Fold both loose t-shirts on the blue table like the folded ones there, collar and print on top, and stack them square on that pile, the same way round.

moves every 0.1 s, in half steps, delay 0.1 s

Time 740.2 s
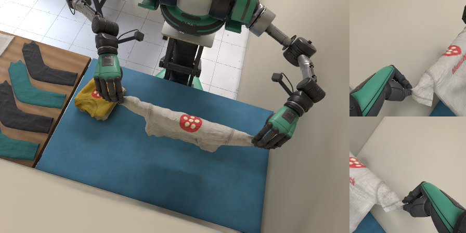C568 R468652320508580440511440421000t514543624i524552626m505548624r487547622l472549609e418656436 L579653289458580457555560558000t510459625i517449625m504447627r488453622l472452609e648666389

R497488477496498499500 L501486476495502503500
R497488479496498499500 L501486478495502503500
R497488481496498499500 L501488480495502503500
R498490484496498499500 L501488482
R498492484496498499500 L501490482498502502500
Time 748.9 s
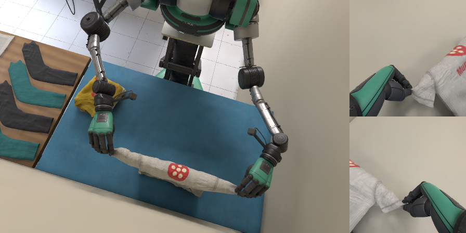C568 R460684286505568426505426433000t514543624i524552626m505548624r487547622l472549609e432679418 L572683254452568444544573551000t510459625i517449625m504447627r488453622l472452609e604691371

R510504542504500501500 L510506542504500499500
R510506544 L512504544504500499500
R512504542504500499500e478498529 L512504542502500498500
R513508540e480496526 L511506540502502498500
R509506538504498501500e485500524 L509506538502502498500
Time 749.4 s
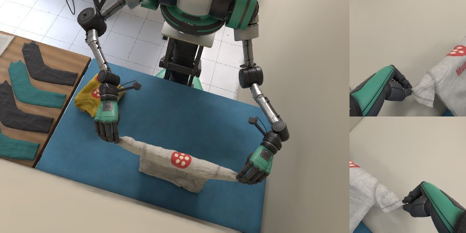C568 R463685297505570429505428430000t514543624i524552626m505548624r487547622l472549609e427682425 L575685266454570446545571553000t510459625i517449625m504447627r488453622l472452609e610701378

R507510533e486504524 L509508534502502498500
R509512534504500501500 L508510531502502498500
R510512532 L508512531502502498500
R508512529504500501500 L510512532502502498500
R508514529 L510514530502502498500
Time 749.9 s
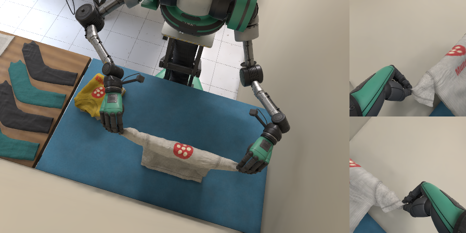C568 R466688306505572431505430428000t514543624i524552626m505548624r487547622l472549609e424683432 L578688275454572448547570554000t510459625i517449625m504447627r488453622l472452609e614708385

R508514529 L508514529502502498500
R506516529502500500500 L506514529502502498500
R506516527504500501500 L506514527502502498500
R507516525 L507516525502502498500
R509516525502500500500 L507516523502502498500
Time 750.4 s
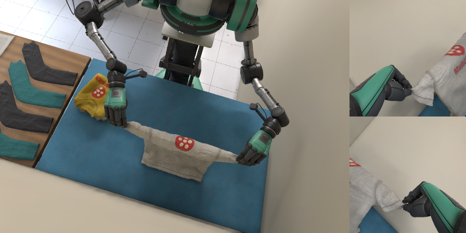C568 R467692314505573432505432427000t514543624i524552626m505548624r487547622l472549609e422684437 L580693282455574450549568555000t510459625i517449625m504447627r488453622l472452609e617712391

R507516523504500501500 L507516523502502498500
R505516523 L507516523502502498500
R505516521 L507516521
R505516521502500500500 L505516521502502498500
R505516519 L503516519
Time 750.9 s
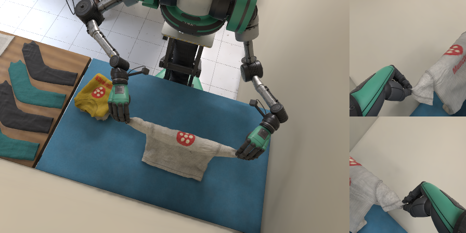C568 R469697320505575434505434425000t514543624i524552626m505548624r487547622l472549609e420686442 L582697288455575451551566555000t510459625i517449625m504447627r488453622l472452609e619715396

R506516517502500500500 L506516517500502498500
R506514517 L506514517500502498500
R504512517502500500500 L504514515
R504514515 L504512515
R504512513502500498500 L504512513502500498500
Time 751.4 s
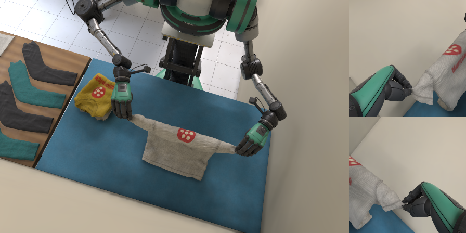C568 R471701325504576435506435424000t514543624i524552626m505548624r487547622l472549609e420687445 L583701293455576453552565555000t510459625i517449625m504447627r488453622l472452609e621718401

R503510510 L503510510
R501506506502500500500 L501506506
L501502504500502500500
hold
hold
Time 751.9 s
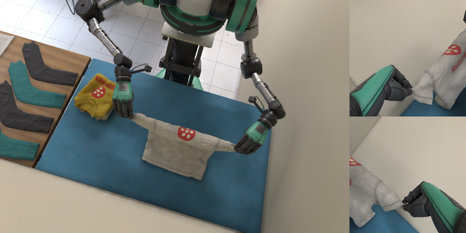C568 R471703326505577436505436423000t514543624i524552626m505548624r487547622l472549609e419687446 L584703295456577454553564555000t510459625i517449625m504447627r488453622l472452609e621719403

L500498500
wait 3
R501504506500498500500 L501504504
R502510512502498500500 L503508510502500498500
R504512517504498501500 L504512515
R504514517 L506514517502502498500
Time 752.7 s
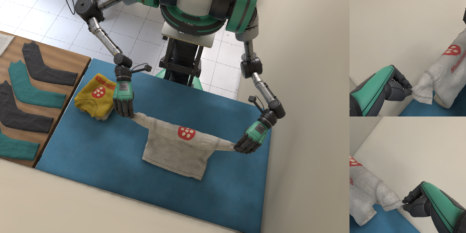C568 R472705328505578437506437423000t514543624i524552626m505548624r487547622l472549609e419687448 L584705297456578454554563556000t510459625i517449625m504447627r488453622l472452609e622719405

R504516517504498501500 L505516519505502497500
R505518519506498501500 L505516519505502497500
R505518521506498501500 L505518519503502496500
R505520521506498501500 L505520521503502496500
R507520523506498501500e494490511 L505518523505502497500
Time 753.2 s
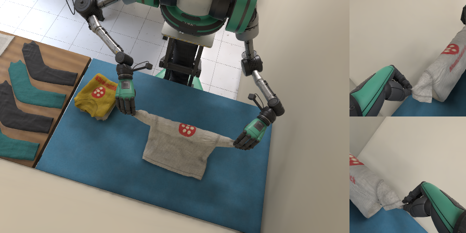C568 R473709333506580440508440420000t514543624i524552626m505548624r487547622l472549609e418686450 L586710301458580457556560557000t510459625i517449625m504447627r488453622l472452609e624720408

R507520525506498501500 L505520525505502497500
R507520525506498501500 L507522525505502495500
R507524525506496501500 L507524525505502495500
R507522525506496501500 L507522525505502495500
R507524525508498501500 L507522525505504495500
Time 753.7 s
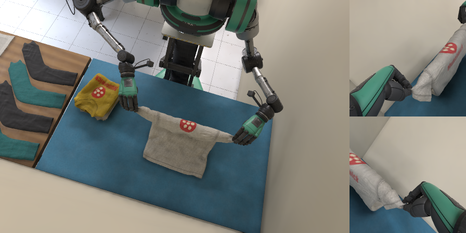C568 R475715340507583445510444418000t514543624i524552626m505548624r487547622l472549609e417685454 L587716308461583461560555558000t510459625i517449625m504447627r488453622l472452609e625722414

R507524525508498501500 L507524525505504495500
R507524525506496501500 L509524525505502497500
R508524527508496501500 L506524527506502497500
R508526527508496501500 L506524527507502495500
R507524525508496501500 L508526527505504493500
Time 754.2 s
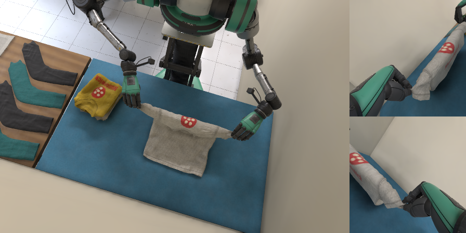C568 R477722347507587451513450414000t514543624i524552626m505548624r487547622l472549609e416684457 L589722315463587466563550559000t510459625i517449626m504447627r488453622l472452609e627723421

R507524525508496501500 L509524525505504493500
R509524525510496501500 L507524525507504493500
R509524525510496501500 L507524525507504493500
R507524525510494503500 L507524525507504493500
R507524525510494503500 L507524525505504491500e502502514
